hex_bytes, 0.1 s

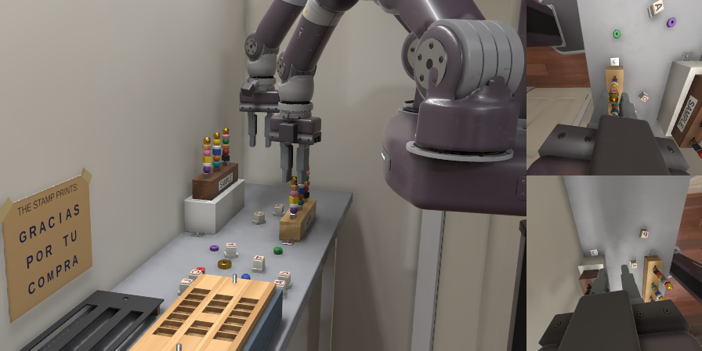R -1 263 1456, 1 100 0, 99 -1 -16, 26. L 70 293 1232, 1 100 0, -90 1 44, 22. Base. Camera 424, 1 23 97, 100 -2 0

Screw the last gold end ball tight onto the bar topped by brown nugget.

800800800800800800B848008008008068027F2E1B800800800
